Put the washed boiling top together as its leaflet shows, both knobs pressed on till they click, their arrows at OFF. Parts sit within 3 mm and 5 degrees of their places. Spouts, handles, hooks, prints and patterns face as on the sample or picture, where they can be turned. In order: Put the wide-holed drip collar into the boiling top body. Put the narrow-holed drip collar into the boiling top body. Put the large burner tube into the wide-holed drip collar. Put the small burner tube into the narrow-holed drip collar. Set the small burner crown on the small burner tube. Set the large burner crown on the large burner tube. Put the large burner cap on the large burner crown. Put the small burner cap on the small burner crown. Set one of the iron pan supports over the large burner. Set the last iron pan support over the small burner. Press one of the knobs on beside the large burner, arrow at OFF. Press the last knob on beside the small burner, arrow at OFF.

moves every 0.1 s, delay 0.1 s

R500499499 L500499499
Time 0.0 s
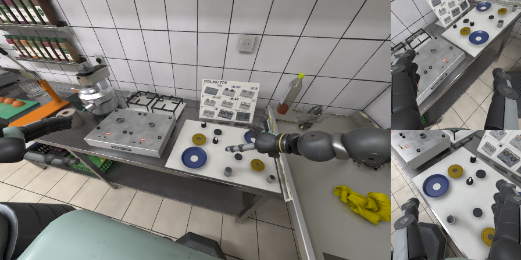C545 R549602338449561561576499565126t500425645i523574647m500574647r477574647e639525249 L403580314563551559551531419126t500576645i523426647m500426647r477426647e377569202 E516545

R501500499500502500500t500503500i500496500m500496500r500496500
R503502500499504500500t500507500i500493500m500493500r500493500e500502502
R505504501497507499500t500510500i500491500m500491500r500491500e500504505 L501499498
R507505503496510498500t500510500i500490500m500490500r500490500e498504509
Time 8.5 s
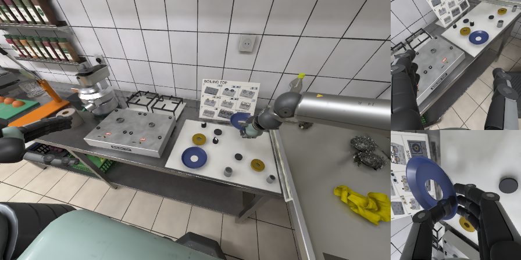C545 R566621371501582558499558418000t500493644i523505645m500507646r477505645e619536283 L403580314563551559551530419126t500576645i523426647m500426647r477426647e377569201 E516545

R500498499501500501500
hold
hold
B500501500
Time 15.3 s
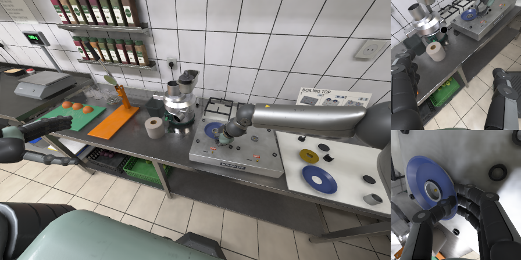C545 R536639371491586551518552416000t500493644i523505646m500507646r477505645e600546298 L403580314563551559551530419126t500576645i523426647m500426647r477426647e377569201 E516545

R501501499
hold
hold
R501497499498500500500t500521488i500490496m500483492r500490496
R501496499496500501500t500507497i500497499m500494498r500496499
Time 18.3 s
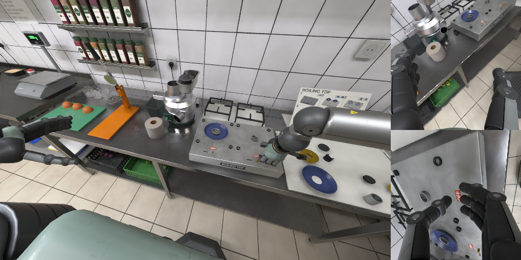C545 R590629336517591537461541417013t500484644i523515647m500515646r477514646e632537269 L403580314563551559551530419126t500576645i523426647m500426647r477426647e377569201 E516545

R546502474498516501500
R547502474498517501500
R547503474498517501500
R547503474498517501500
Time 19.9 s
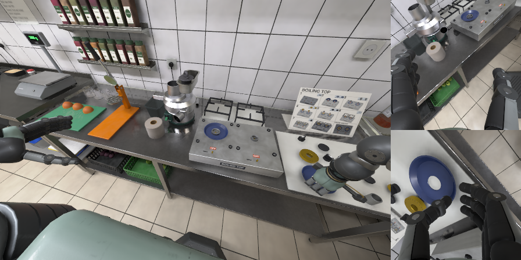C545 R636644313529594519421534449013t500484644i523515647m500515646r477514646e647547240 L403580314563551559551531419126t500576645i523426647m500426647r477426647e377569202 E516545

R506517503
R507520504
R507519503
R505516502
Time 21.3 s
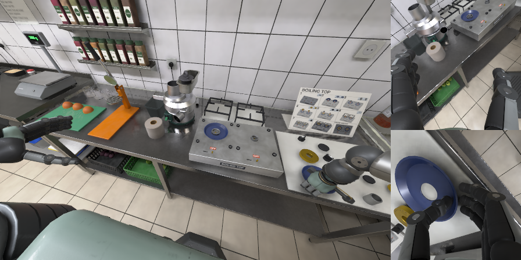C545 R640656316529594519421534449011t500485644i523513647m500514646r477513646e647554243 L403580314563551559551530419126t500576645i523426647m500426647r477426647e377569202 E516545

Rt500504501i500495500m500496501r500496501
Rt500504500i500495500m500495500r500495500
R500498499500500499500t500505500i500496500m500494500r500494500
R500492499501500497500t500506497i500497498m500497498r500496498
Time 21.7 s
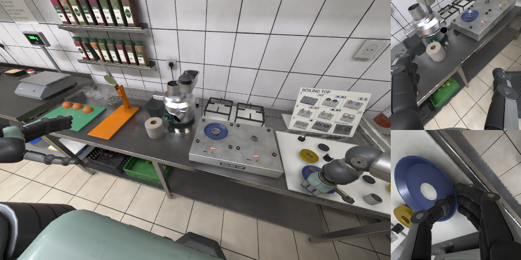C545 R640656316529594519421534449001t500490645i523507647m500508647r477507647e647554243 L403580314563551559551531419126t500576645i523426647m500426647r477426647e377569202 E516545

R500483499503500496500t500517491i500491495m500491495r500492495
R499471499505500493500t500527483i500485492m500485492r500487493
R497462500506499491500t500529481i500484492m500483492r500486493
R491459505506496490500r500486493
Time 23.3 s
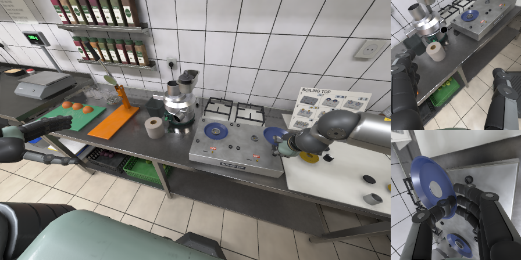C545 R596623350517581556477558422000t500492644i523505646m500507646r477504645e636541264 L403580314563551559551530419126t500576645i523426647m500426647r477426647e377569202 E516545

R473501522501486501500
R483505514500491501500
R491509506500495500500
R497506501501498500500
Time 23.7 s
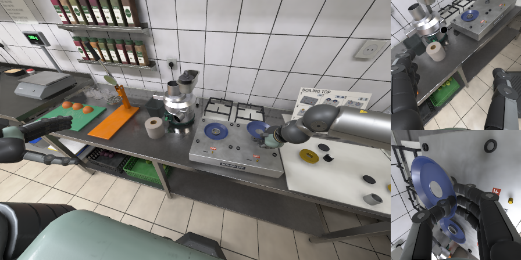C545 R586624358507582557491558419000t500492644i523505646m500507646r477504645e633542268 L403580314563551559551530419126t500576645i523426647m500426647r477426647e377569201 E516545

hold
R501499499
hold
R500500499
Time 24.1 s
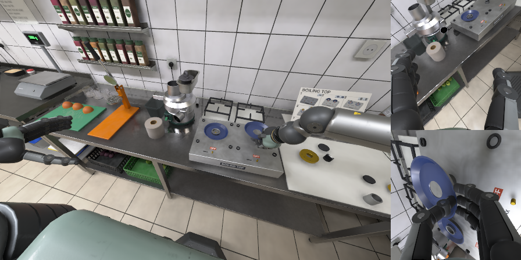C545 R585626359506581558492558419000t500492644i523505646m500507646r477504645e633543269 L403580314563551559551530419126t500576645i523426647m500426647r477426647e377569201 E516545

R501505498
R501511498
R502517499
R502519499
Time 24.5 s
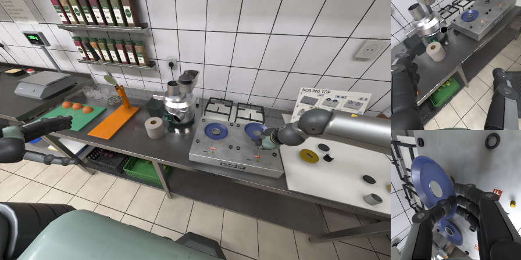C545 R585628359506581558492558419000t500492644i523505646m500507646r477504645e633544269 L403580314563551559551530419126t500576645i523426647m500426647r477426647e377569201 E516545

R501516499501500499500
R500512498m500483492r500488494
R500510498
R501508499
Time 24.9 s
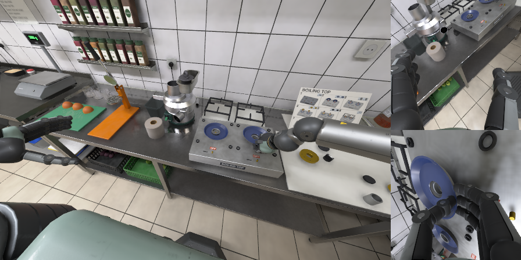C545 R585636359507581558493559419000t500492644i523505646m500507646r477504645e633549271 L403580314563551559551530419126t500576645i523426647m500426647r477426647e377569201 E516545

R501507499499500500500
R500506499498500501500
R500503499
hold
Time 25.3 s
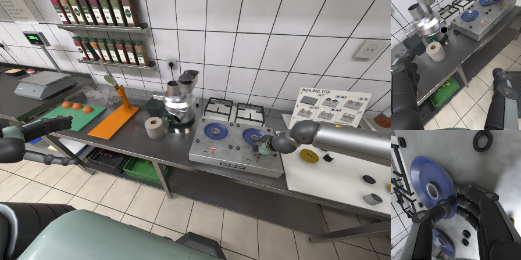C545 R585639359506582557492557418000t500492644i523505646m500507646r477504645e632550271 L403580314563551559551530419126t500576645i523426647m500426647r477426647e377569201 E516545

hold
R501498499497500500500t500515492i500492496m500491496r500494497
R501496499496500501500t500499500i500499500m500499500r500499500
R500497499497500501500i500501500m500501500r500501500
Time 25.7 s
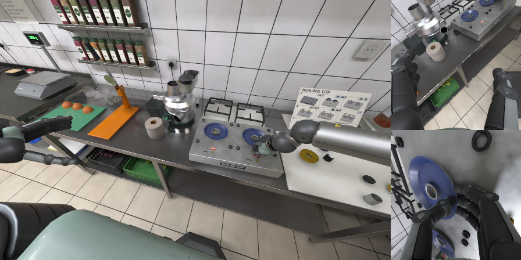C545 R585639359506584554492555417000t500492644i523505646m500507646r477504645e632549272 L403580314563551559551530419126t500576645i523426647m500426647r477426647e377569201 E516545

hold
Rt500500499i500501500m500501500r500501500
Ri500501500m500501500r500501500
Rt500496500i500505500m500505500r500505500
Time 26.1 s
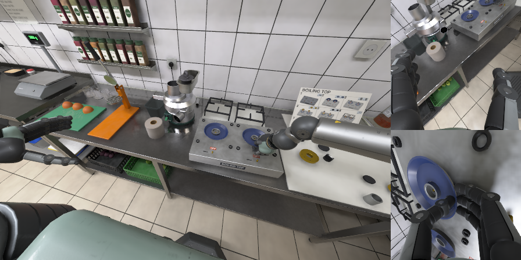C545 R585639359505585553492553416001t500490644i523507646m500509646r477506646e632549272 L403580314563551559551530419126t500576645i523426647m500426647r477426647e377569201 E516545

Rt500493500i500508500m500506500r500508500
hold
Rt500497500r500505501
R501498498r500503501
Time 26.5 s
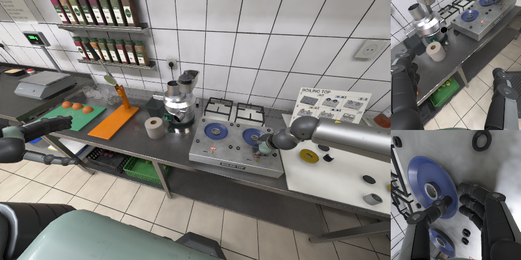C545 R585639359505585553492553416013t500484644i523514646m500515646r477513646e632549272 L403580314563551559551530419126t500576645i523426647m500426647r477426647e377569201 E516545

R500494496
R500489493e502492496
R499483489e504488492
R499479486e505487490
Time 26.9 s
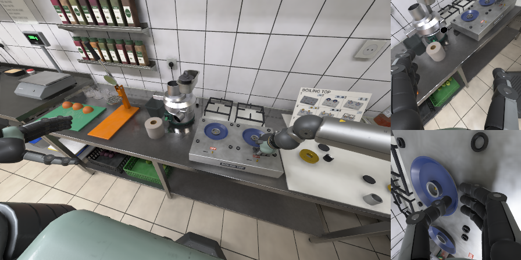C545 R585635356505585553492553416013t500484644i523515646m500515646r477514646e633546270 L403580314563551559551530419126t500576645i523426647m500426647r477426647e377569201 E516545

R499477486
R499480487500500500500
R499485490
R500490494
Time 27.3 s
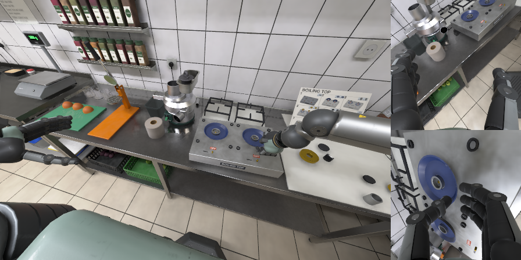C545 R585627351505585553492553416013t500484644i523515646m500515646r477515646e634542268 L403580314563551559551530419126t500576645i523426647m500426647r477426647e377569202 E516545

hold
hold
hold
Rt500495503i500508503m500505502r500508502
Rt500479506i500532506m500521505r500532505
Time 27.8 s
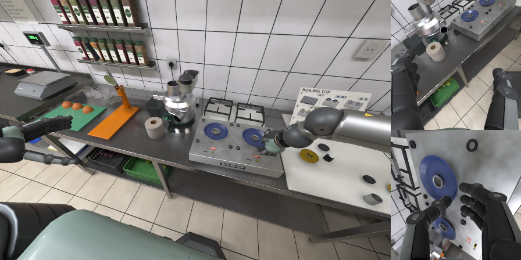C545 R584625350505585553492553416014t500484644i523515646m500515647r477515647e635541266 L403580314563551559551530419126t500576645i523426647m500426647r477426647e377569201 E516545

Rt500461505i500558499m500541504r500558499
Rt500452500i500566487m500550499r500567488
Rt500458495i500548484m500539495r500550484
Ri500532482r500526487
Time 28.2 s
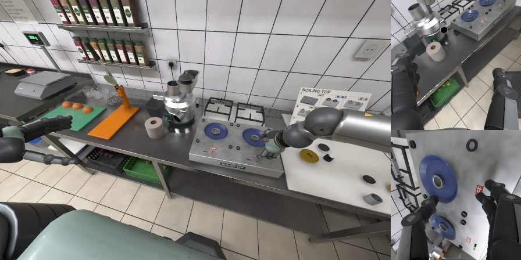C545 R584625351505585553492553416099t500444650i523578645m500561651r477579645e635541266 L403580314563551559551530419126t500576645i523426647m500426647r477426647e377569201 E516545

Ri500516489m500508497r500512491
Ri500511492r500508494
Ri500505496r500509493
Ri500502498 E488500
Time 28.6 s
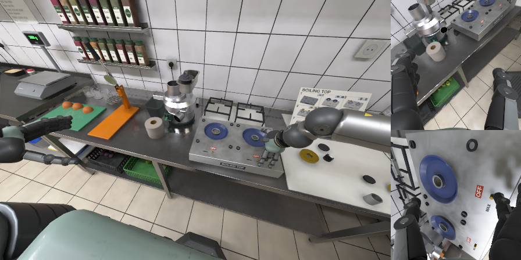C545 R584625351505585553492553416126t500426646i523602630m500574647r477599633e635541267 L403580314563551559551530419126t500576645i523426647m500426647r477426647e377569201 E516545

Ri500501499 E462500
E429500
E400500
R501499498 E386500
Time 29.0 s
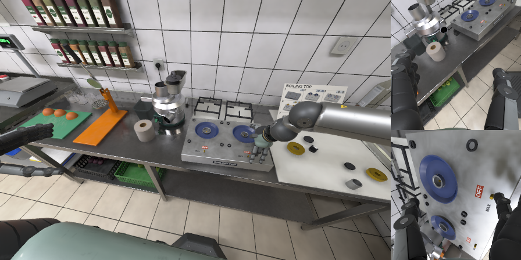C545 R568625360498585553503553415126t500425645i523603629m500574647r477602629e629541283 L393580300554551567561530427126t500576645i523426647m500426647r477426647e382569185 E508545

E391500
R501499499 E413500
E447500
hold
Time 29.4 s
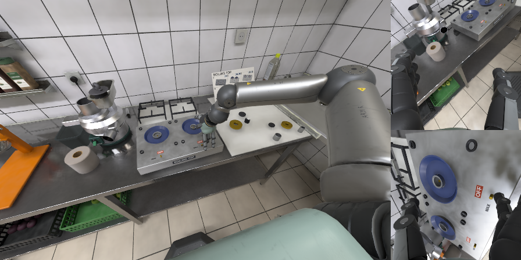C545 R498625374473585546543553427126t500424645i523603629m500574647r477602629e588541336 L373580238516551585588530465126t500576645i523426647m500426647r477426647e418569132 E479545

hold
hold
hold
hold
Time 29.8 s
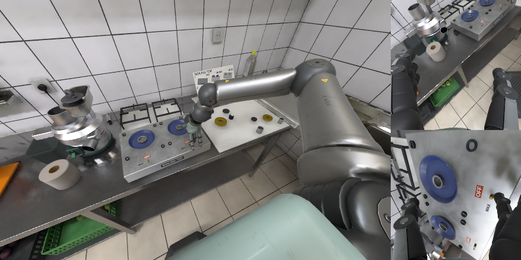C545 R490625374470585544547553430126t500424645i523603629m500574647r477602629e582541340 L373580231511551585590530470126t500576645i523426647m500426647r477426647e423569127 E476545

hold
R505495501t500502500m500498500
R512492502499499499500t500506500m500494500
R523493505498499497500t500509500m500492500
R533498508498499495500t500510500m500491500
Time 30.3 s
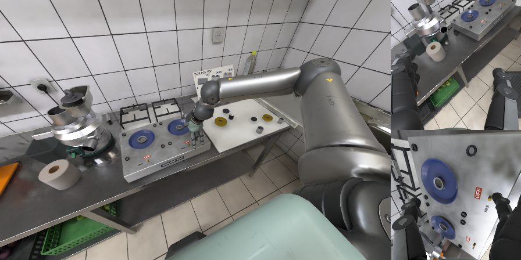C545 R494623375471585543548552429123t500429645i523603629m500569647r477602629e585541340 L373580231511551585590530470126t500576645i523426647m500426647r477426647e423569127 E476545

R542503511497499493500t500510499m500490499
R547505512497499493500t500508499m500490499e525500488
R550506513497499493500t500507500m500490500
R549506513497499492500t500506500m500490500
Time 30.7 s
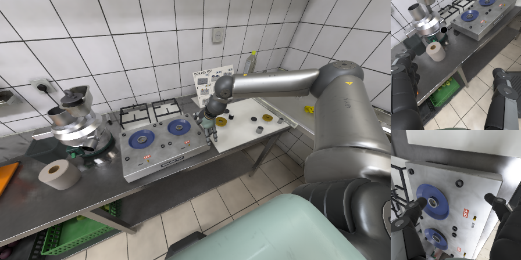C545 R512625380479589539554544428099t500440645i523603629m500556646r477602629e595541335 L373580231511551585590530470126t500576645i523426647m500426647r477426647e423569127 E476545

R550506513497499492500t500506500m500489500
R549506512497498492500t500507500m500489500
R550507512497498492500t500508500m500489500
R550507513497499492500t500509500m500489500e514501490
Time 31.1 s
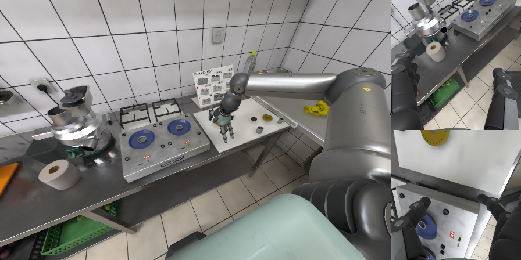C545 R537628387491593534561533428077t500447645i523603629m500542647r477602629e606544329 L373580231511551585590530470126t500576645i523426647m500426647r477426647e423569127 E476545

R549506513497499492500t500509500m500495500e509500493
R549506513498499492500t500509500m500496500e509501493
R549507512498499492500t500509500
R549506512498499492500t500509500m500498500
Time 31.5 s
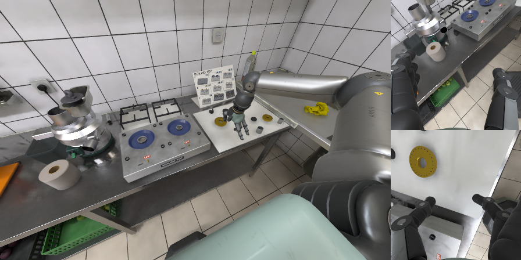C545 R558632394501595531566522428061t500457645i523603629m500536647r477602629e611544325 L373580231511551585590530470126t500576645i523426647m500426647r477426647e423569127 E476545

R550506512498499491500t500502499i500499501m500493499
R549506513498499491500t500510498i500495504m500480496r500498502
R548507513498499492500t500502500i500500501m500501500r500500499
R548507512498498492500t500502500i500501499
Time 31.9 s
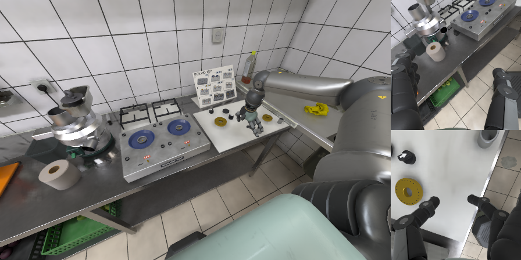C545 R577634399511595528569513429042t500464644i523600631m500524645r477602630e612546324 L373580231511551585590531470126t500576645i523426647m500426647r477426647e423569127 E476545

R548506512499498492500r500502498e500500500
R547506512499499492500r500502498e499502501
R542504511499499492500e500507500
R536505508499499493500e499506501
